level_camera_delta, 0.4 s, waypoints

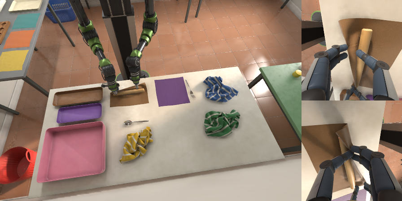R -292 996 587, -3 97 25, -12 -25 96, 0, tips 0 -5 142, 12 6 144, -12 5 144. L -128 995 635, -1 99 12, 13 12 -98, 20, tips 0 19 145, 12 -18 146, -12 -17 146. Base. Camera 1057, -1 90 44, 100 1 0

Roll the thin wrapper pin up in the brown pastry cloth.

R500500500t500517489i500486493m500487493 L494508524487500499515t500508500i500492500m500492500 B500500500
